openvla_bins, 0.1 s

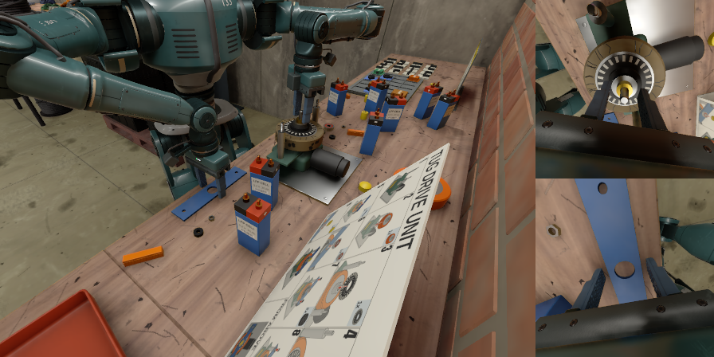R -149 25 660, -1 77 64, -81 -38 45, 62. L 94 -178 685, -2 77 64, 41 59 -70, 40. Base. Camera 1315, 1 -77 -64

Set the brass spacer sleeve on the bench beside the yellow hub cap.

128 126 126 128 128 128 143 128 129 129 128 128 128 94 128 128 128
